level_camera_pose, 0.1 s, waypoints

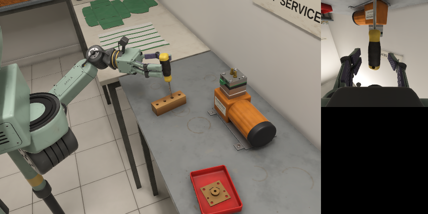R -48 492 799, 93 -2 -37, 37 0 93, 72. Base. Camera 665, -7 64 76, 99 11 0
R488623450593498463537500593072 B500500500

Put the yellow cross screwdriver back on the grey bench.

R489623449593499462538500593018
